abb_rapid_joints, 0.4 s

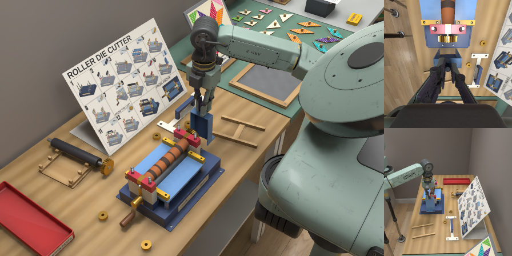R joints 88 110 -69 110 -64 102 118, 591 -199 201, 0 0 -100, 100 0 0, 11. Torso joints 604. Base. Camera 58 607 1022, 42 -60 -68, -81 -58 1
MoveAbsJ [88.5,109.7,-68.7,109.5,-63.6,102.1,117.9], vmax, fine, tool0;
g_MoveTo 11.3;
Set_torso [603.6];
Set_base [0.0,0.0,0.0];

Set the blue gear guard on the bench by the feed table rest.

MoveAbsJ [90.9,104.4,-74.4,112.2,-70.7,98.5,114.9], vmax, fine, tool0;
g_MoveTo 0.1;
Set_torso [602.5];
Set_base [0.0,-0.1,0.0];
